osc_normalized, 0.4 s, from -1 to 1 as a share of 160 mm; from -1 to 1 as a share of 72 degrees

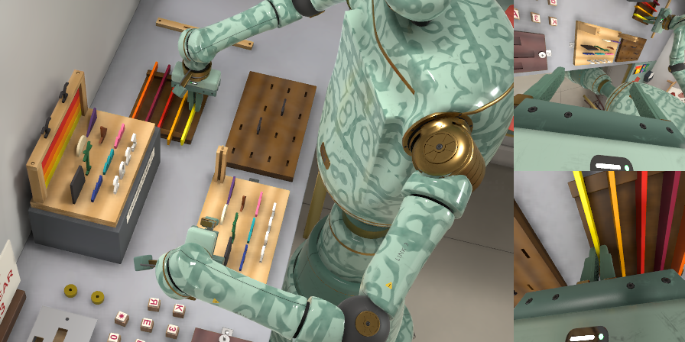R 348 -377 16, 0 0 -100, 91 -42 0, 5. L 438 225 304, -27 -58 -76, -33 -69 64, 110. Base. Camera 624 1014 1628, -19 -58 -80, -98 20 9

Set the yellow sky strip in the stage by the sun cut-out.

[0.031, 0.311, 0.325, 0.000, 0.000, 0.000, 1.00, 0.000, 0.000, 0.000, 0.000, 0.000, 0.000, -1.00, 0.000, 0.000, 0.000]
